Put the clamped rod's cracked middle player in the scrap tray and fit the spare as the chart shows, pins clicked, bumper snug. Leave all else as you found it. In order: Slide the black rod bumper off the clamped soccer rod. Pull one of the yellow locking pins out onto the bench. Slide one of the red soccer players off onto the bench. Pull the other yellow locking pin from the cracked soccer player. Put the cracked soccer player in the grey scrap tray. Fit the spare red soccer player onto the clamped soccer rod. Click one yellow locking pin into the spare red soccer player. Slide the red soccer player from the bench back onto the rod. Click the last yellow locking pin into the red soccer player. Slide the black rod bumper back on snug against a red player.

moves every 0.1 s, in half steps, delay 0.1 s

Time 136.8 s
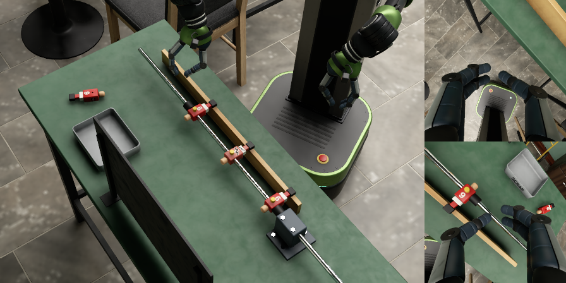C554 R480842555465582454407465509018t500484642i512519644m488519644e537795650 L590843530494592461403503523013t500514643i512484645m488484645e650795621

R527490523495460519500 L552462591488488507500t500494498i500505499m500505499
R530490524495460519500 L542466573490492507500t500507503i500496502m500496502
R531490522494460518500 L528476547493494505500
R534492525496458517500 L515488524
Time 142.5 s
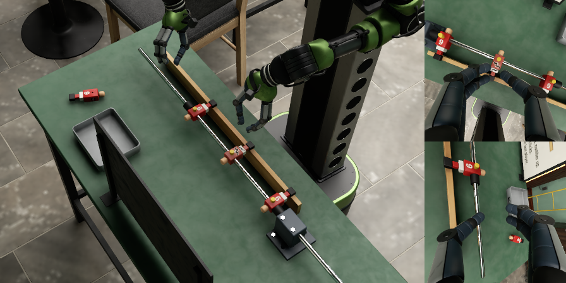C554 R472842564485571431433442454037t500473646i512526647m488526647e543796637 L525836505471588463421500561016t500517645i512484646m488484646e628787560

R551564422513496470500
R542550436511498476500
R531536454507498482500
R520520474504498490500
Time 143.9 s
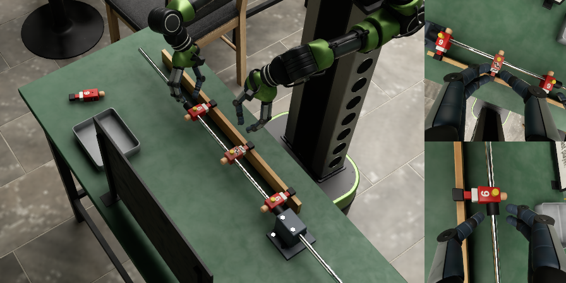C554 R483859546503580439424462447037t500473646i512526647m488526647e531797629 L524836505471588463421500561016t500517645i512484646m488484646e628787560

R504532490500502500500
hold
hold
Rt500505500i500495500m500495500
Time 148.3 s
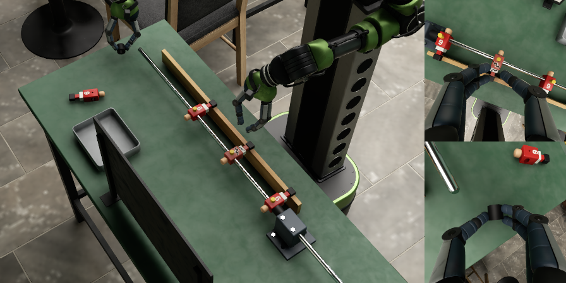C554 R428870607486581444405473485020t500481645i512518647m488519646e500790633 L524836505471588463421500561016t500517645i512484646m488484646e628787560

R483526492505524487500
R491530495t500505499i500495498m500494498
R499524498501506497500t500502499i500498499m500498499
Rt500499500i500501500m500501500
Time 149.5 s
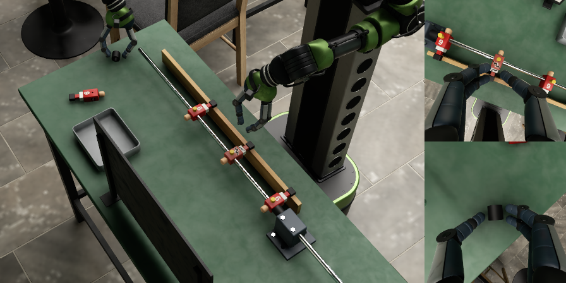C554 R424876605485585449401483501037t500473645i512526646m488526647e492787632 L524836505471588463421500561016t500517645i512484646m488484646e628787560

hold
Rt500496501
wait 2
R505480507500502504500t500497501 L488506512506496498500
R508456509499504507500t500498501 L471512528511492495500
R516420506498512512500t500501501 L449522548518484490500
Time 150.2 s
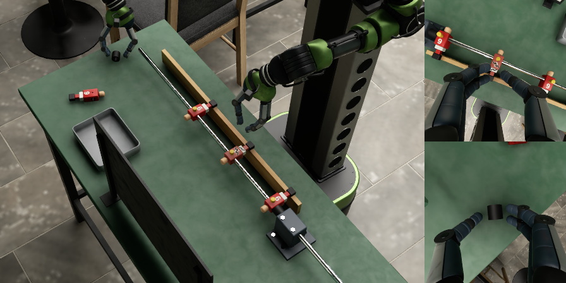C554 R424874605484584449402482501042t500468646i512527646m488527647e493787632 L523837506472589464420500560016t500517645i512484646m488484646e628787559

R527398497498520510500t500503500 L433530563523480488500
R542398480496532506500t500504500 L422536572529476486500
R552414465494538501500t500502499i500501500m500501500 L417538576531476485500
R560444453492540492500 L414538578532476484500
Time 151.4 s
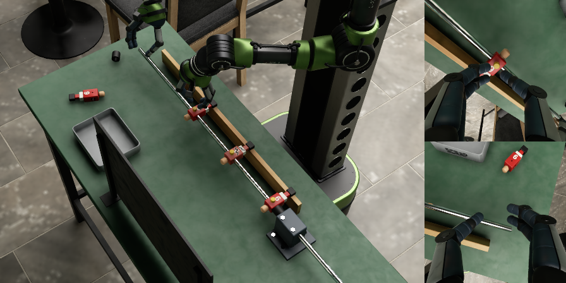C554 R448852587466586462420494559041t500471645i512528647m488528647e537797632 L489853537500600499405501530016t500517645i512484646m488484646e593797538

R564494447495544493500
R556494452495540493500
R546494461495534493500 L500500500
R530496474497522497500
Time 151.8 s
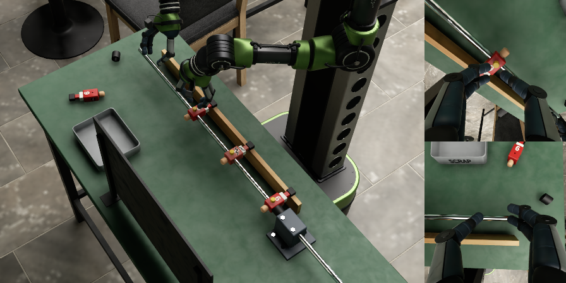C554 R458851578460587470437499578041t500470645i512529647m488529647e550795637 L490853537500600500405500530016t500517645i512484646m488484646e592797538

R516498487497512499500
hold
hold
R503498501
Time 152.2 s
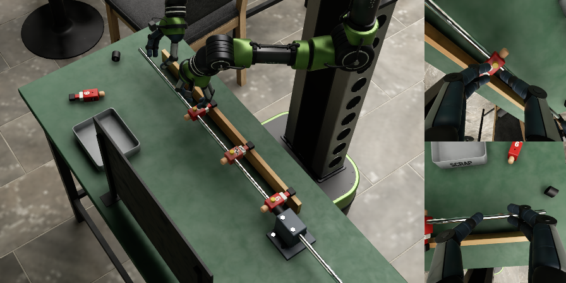C554 R461851576459587472443500582041t500470645i512529647m488529647e553794640 L489853537500600500405500530016t500517645i512484646m488484646e592797538

hold
hold
hold
L504498500
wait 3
L503512501500498500500
L503524501
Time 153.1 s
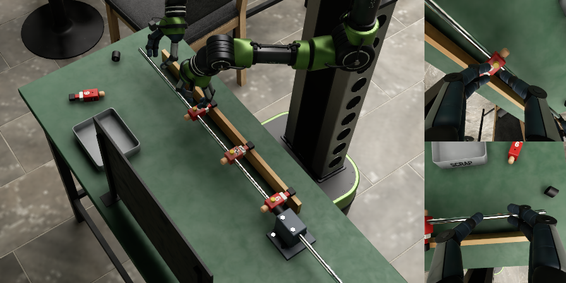C554 R461851576459587471443500582041t500470645i512529647m488529647e553794640 L489853537500600500405500530016t500517645i512484646m488484646e592797538

L503534501
L502532499
L502522499
hold
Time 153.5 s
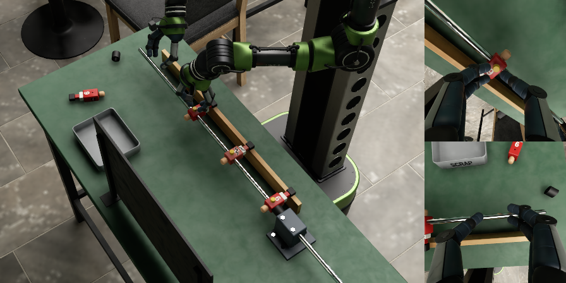C554 R461851576459587471443500582041t500470645i512529647m488529647e553794640 L490858537500600500404500529016t500517645i512484646m488484646e592797538

L503502501
hold
Lt500496500i500505500m500505500
hold
Lt500496500
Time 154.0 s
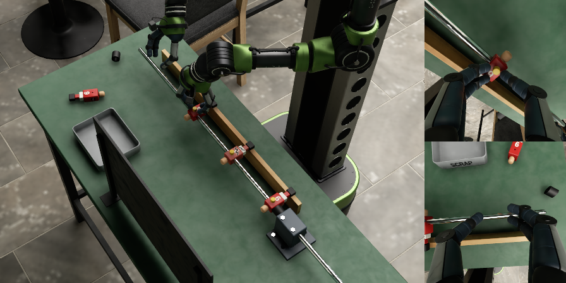C554 R461851576459587471443500582041t500470645i512529647m488529647e553794640 L489859537500600500404500529015t500517645i512484646m488484646e592797538

Lt500495500i500505500m500505500
Lt500501500i500505500m500505500
Lt500501500i500501500
Lm500505500
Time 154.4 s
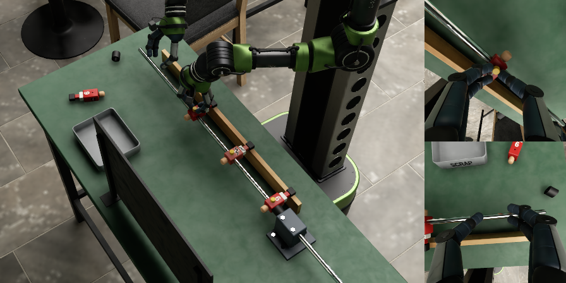C554 R461851576459587471443500582041t500470645i512529647m488529647e553794640 L489859537500600500404500529007t500513646i512489647m488490647e592797538

Lt500495498i500504498m500503499
Lt500485493i500512495m500509495
Lt500476487i500519491m500515491
Lt500475486i500522490m500516491
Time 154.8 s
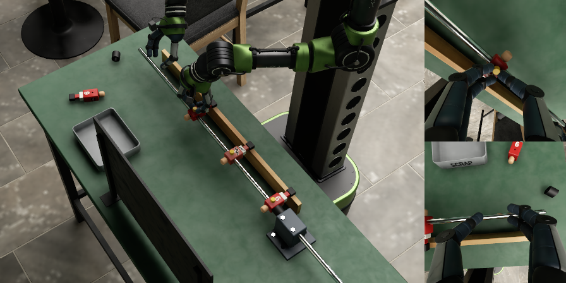C554 R461851576459587471443500582041t500470645i512529647m488529647e553794640 L490859537500600500404500529001t500511644i512490646m488497644e592797538

Lt500480489i500521490m500509495
Lt500487494i500517493m500502499
Lt500493498i500512496m500497502
hold
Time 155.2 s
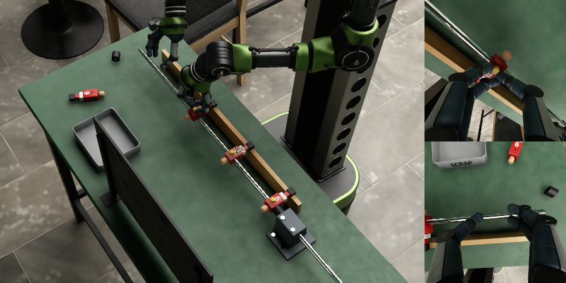C554 R461851576459587471443500582041t500470645i512529647m488529647e553794640 L489859537500600500404500529000t500510643i512490646m488503641e592797538

Lt500492497
Lt500491496
Li500512495
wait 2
Lt500495498i500506498
Lt500500501i500500501
Lt500502500i500498500m500498500
hold
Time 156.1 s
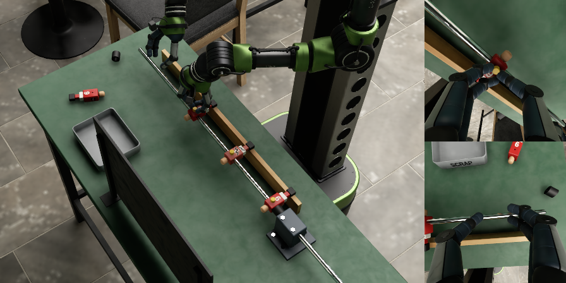C554 R461851576459587471443500582041t500470645i512529647m488529647e553794640 L489859537500600500404500529000t500512645i512489647m488501643e592797538

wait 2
Lt500498499i500503499m500496503
Lt500487494i500511495m500503499
Lt500478489i500519492m500511495
Lt500476487i500521490m500515492
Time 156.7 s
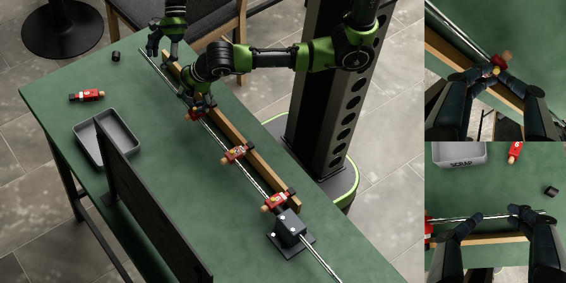C554 R461851576459587471443500582041t500470645i512529647m488529647e553794640 L490859537500600500404500529002t500512644i512489646m488497644e592797538

hold
Li500522489
Lt500480489i500523489
hold
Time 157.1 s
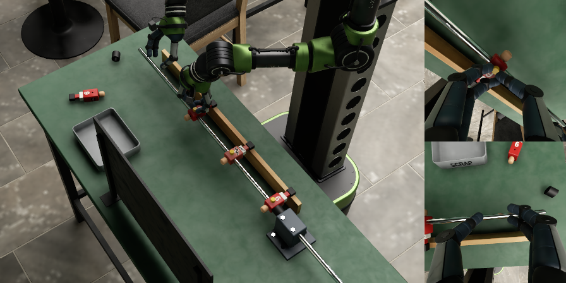C554 R461851576459587471443500582041t500470645i512529647m488529647e553794640 L489859537500600500404500529000t500509643i512489646m488503642e592797538

hold
L502492499
L502486499
L502478499
L502474499
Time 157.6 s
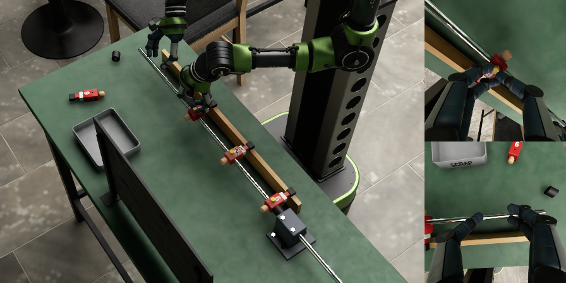C554 R461851576459587471443500582041t500470645i512529647m488529647e553794640 L490859537501600500404501529000t500509643i512489646m488504641e592797538

L503476501
hold
hold
Li500524487
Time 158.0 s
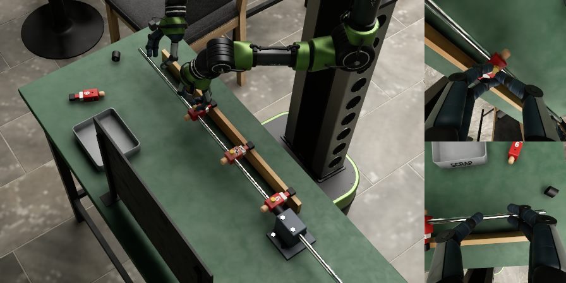C554 R461851576459587471443500582041t500470645i512529647m488529647e553794640 L490856537500600500404500529000t500509643i512489647m488503641e593797538

hold
hold
L500486500t500485493i500520491m500506497
L503474501t500488495i500517492m500504498
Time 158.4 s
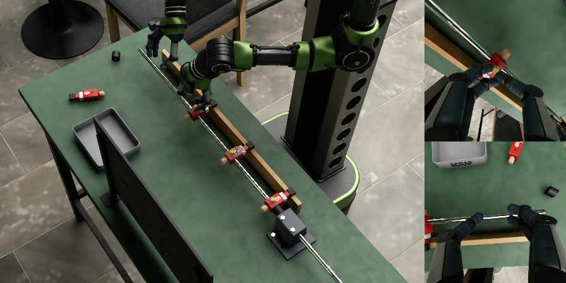C554 R461851576459587471443500582041t500470645i512529647m488529647e553794640 L490856537500600500404500529000t500509643i512489647m488503642e593797538

L503462501t500490496i500515493m500502499
L503464501t500492497i500514494m500501500
L503476501t500493497i500513494
Lt500493498m500501500
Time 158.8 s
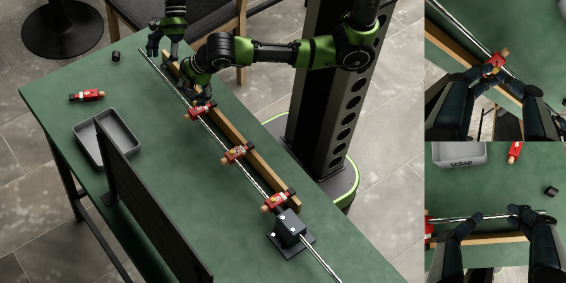C554 R461851576459587471443500582041t500470645i512529647m488529647e553794640 L490850537500600500404500529000t500510643i512489647m488502643e593797538

Lt500494498m500501500
Lm500500499
Lt500494498m500499500
Li500512495
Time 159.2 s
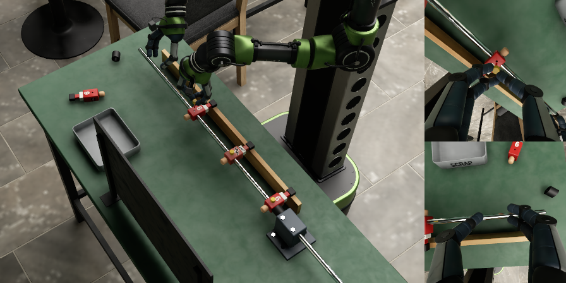C554 R461851576459587472443500582041t500470645i512529647m488529647e553794640 L490849537500600500404500529000t500510644i512489647m488502643e593797538

R510500493 L503494497
R523502482 L505488487498500501500t500494498
R543502462 L510486463493500503500
R563504443 L518488436487500505500
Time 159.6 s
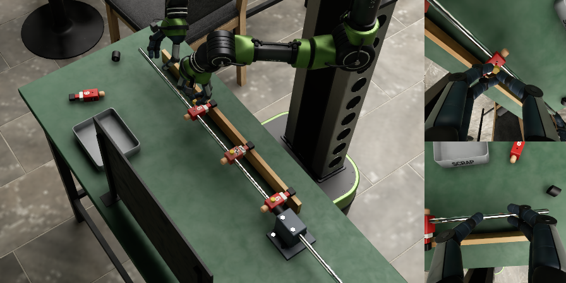C554 R463851574459587472443500582041t500470645i512529647m488529647e553794640 L490848536500600499404500529000t500510644i512489647m488501643e593797538

R578504428 L524494409481500506500
R587506419 L530496387479500507500
R591506413 L531498374475500506500
R593506413 L533498369473500507500
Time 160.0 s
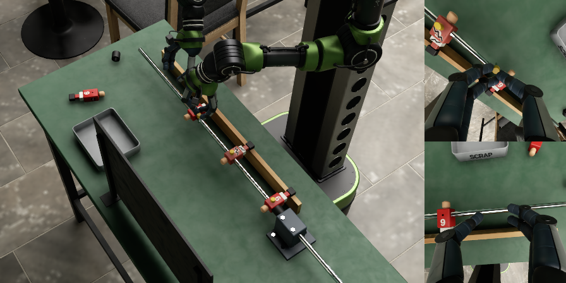C554 R475852562459587472443500582041t500470645i512529647m488529647e554793647 L494847520496599489404500529000t500510644i512489647m488501643e596797538

R592506415 L532498371473500507500
R587506419 L531498374473500507500
R575504431 L527498391477500508500
R559504444 L522500414481500506500
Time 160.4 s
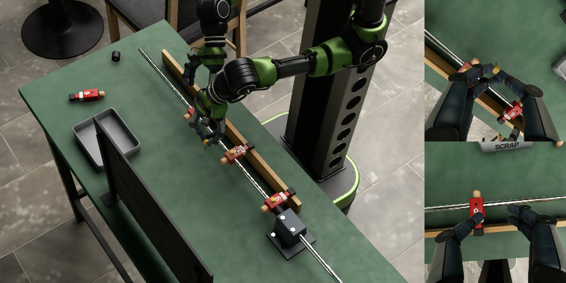C554 R491853548459587472444499583041t500470645i512529647m488529647e547794652 L499847498492596475404500529000t500510644i512489647m488501643e599796541

R540502466 L515500444486500504500
R523500482
L504498490
hold
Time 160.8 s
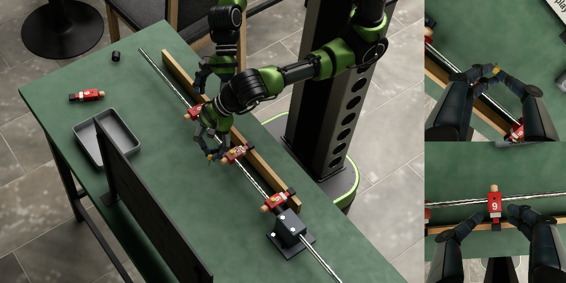C554 R497854541459587472443500582041t500470645i512529647m488529647e542794651 L501847488490594468404500529000t500510644i512489647m488501643e599796542

R501500502
hold
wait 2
R498510501
R496524500
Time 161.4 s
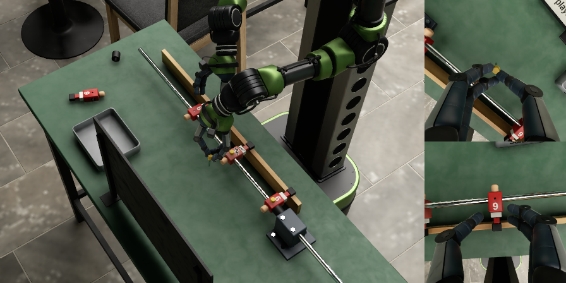C554 R497854541459587472443500582041t500470645i512529647m488529647e542794651 L501847488490594467404500529000t500510644i512489647m488501643e599796542

R492536497500498500500
R491540495
R491538495
R493532499
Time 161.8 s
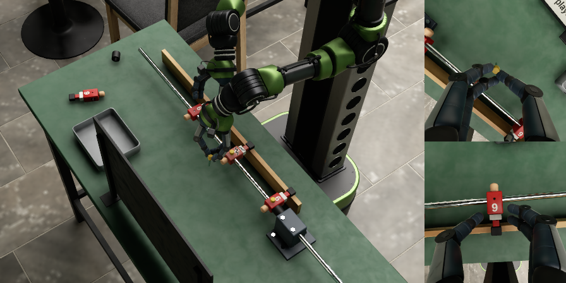C554 R496859541459587471443500582041t500470645i512529647m488529647e541795649 L501847488490594467404500529000t500510644i512489647m488501643e599796542

R496520500
hold
hold
Rt500504500i500496500m500496500
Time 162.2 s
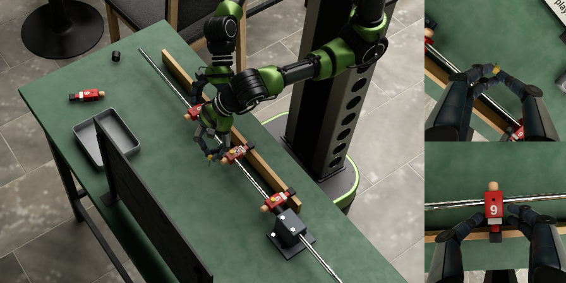C554 R495863540459587471443500582041t500470645i512529647m488529647e541795648 L501847488490594467404500529000t500510644i512489647m488501643e599796542

Rt500511500i500488500m500488500
Rt500511500m500488500
Ri500492500m500492500 Lt500495498i500512494
Rt500502499i500498499m500500499
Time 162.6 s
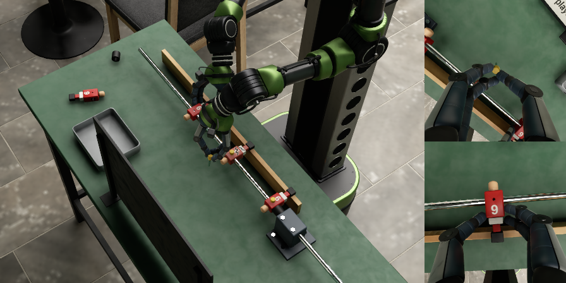C554 R495863540459587471443500582027t500477646i512523647m488521647e541795648 L501847488490594467404500529000t500510644i512489647m488501643e599796542

Rt500507497i500494497m500497498
Rt500512495i500490496m500493497
Rm500493497
Rt500512496i500488497m500491497
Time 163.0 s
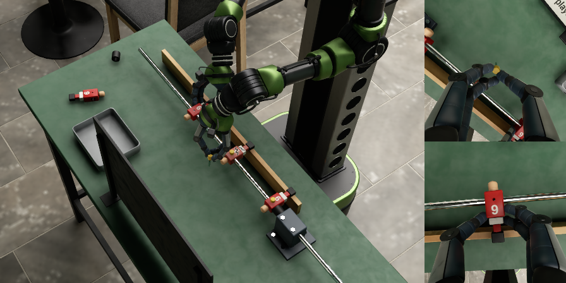C554 R495863540459587471443500582026t500478645i512523647m488520646e541795648 L501847488490594467404500529000t500511644i512490646m488501643e599796542

hold
hold
R489498520
R472498542
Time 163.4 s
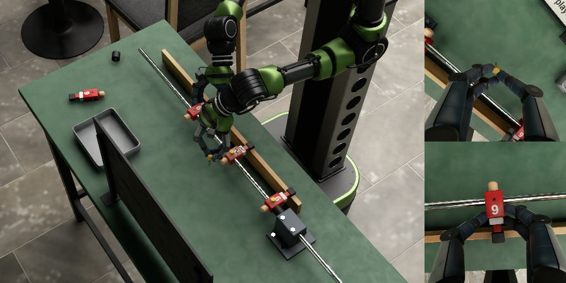C554 R495863540459587471443500582025t500479645i512523647m488520646e541795648 L501847488490594467404500529000t500511644i512490646m488501643e599796542

R453500572
R438500594
R427500609
R421498616
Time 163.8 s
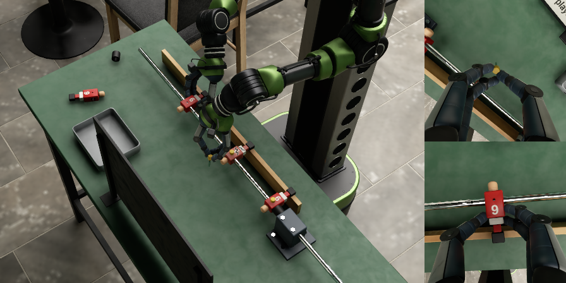C554 R488864550460587471442500582025t500479645i512522647m488520646e546794650 L501847488490594467404500529000t500511644i512490646m488501643e599796542

R420500619
R420500619
R420500619
R418500620
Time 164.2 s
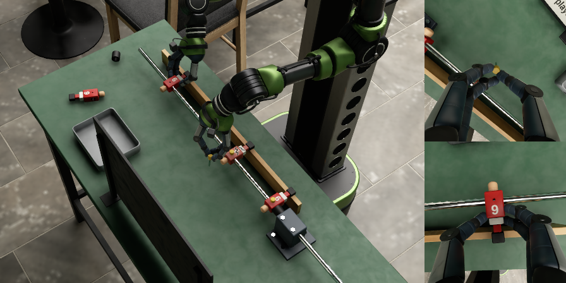C554 R474863570460587470442501582025t500479645i512522647m488520646e556793646 L501847488490594467404500529000t500511644i512490646m488501643e599796542

R418500620
R416500620
R416500620
R417500618
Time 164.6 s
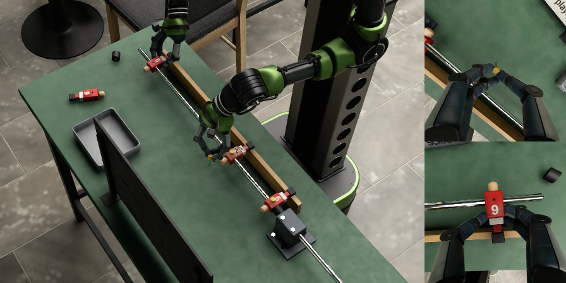C554 R460863589460586470442501582025t500479645i512522647m488520646e555794635 L501847488490594467404500529000t500511644i512490646m488501643e599796542

R419498611
R421494596
R424482561
R427470522
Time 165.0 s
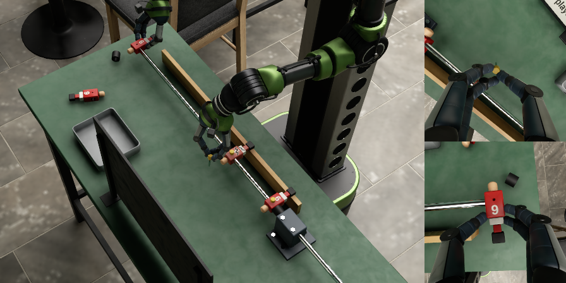C554 R446863608459586470442501582025t500479645i512522647m488520646e543796631 L501847488490594467404500529000t500511644i512490646m488501643e599796542

R440460476
R458462442i500487496m500492498
R489474409501502502500
R518490390
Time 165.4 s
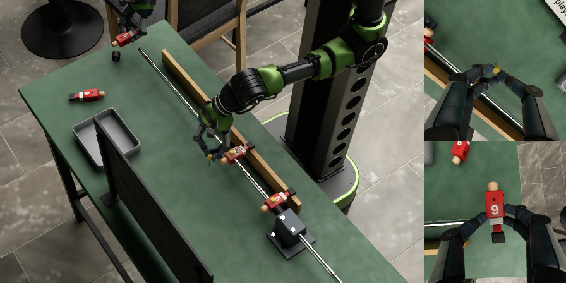C554 R435858608460587471442500582025t500479645i512522647m488520646e533797632 L501847488490594467404500529000t500511644i512490646m488501643e599796542

R541500376
R551506370
R552508367496500502500
R554510366
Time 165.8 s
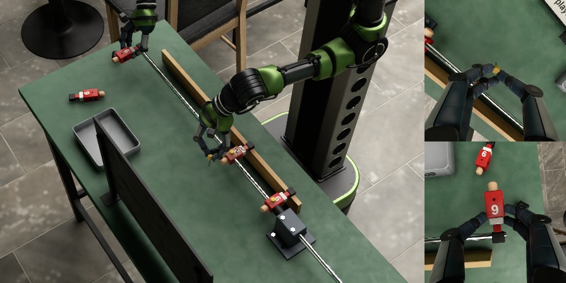C554 R439857588459587472443500582025t500479645i512522647m488520646e537797632 L501847488490594467404500529000t500511644i512490646m488501643e599796542

R555512368496502502500
R556514370
R558528375
R558542382
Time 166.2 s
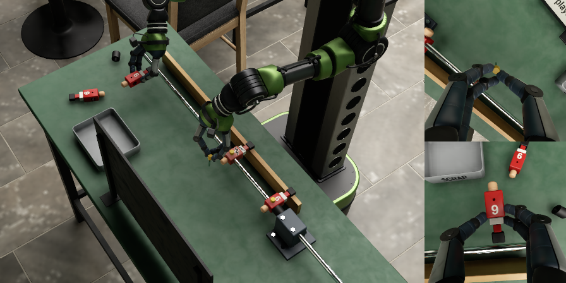C554 R448859565458586472444500583025t500479645i512522647m488520646e538797634 L501847488490594467404500529000t500511644i512490646m488501643e599796542

R555560400
R550568422
R534566453
R518554477t500508498i500490497m500494499
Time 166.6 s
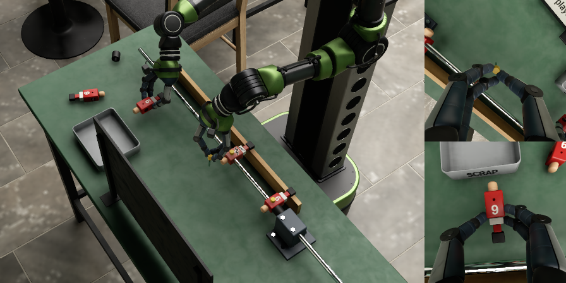C554 R457868547458586472444500583025t500479645i512522647m488520646e534797632 L501847488490594467404500529000t500511644i512490646m488501643e599796542

R508534494497500499500t500503499i500497499m500498499
Rt500499500i500501500m500501500
Rt500498500i500502500m500502500
Rt500497500i500504500m500504500
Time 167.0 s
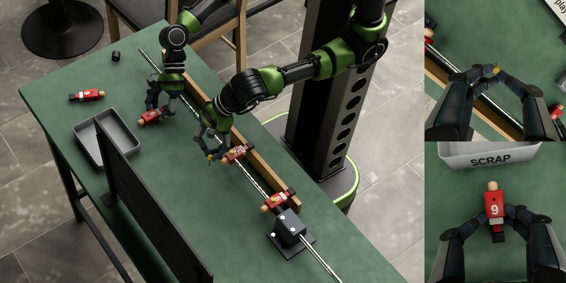C554 R459875544458586471444501583027t500478645i512523647m488520646e532797630 L501847488490594467404500529000t500511644i512490646m488501643e599796542

Rt500496500i500504500m500505500
Rt500494500i500505500m500509500
Rm500509500
Rm500509501
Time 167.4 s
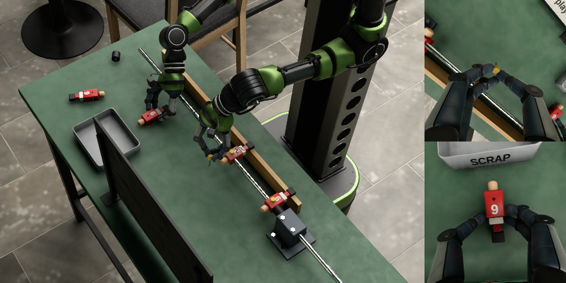C554 R460875544458586471444501583035t500473645i512527647m488524646e532797630 L501847488490594467404500529000t500511644i512490646m488501643e599796542

Rm500507501
hold
hold
R506482504 L488500518502500499500
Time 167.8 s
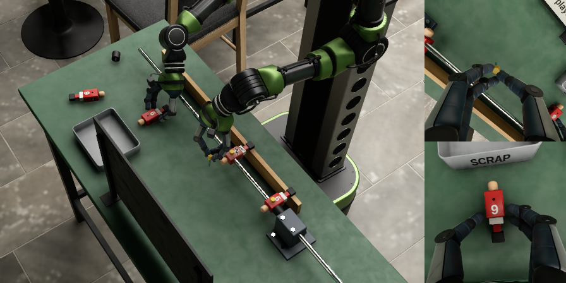C554 R460875544458586471444501583043t500470645i512529647m488531646e532797630 L501847488490594467404500529000t500511644i512490646m488501643e599796542

R509460507 L472500536506500498500
R511430515m500499500 L450500561509500496500
R508412525m500497500 L433500578513500495500
R499406538m500496500 L422500592515498494500
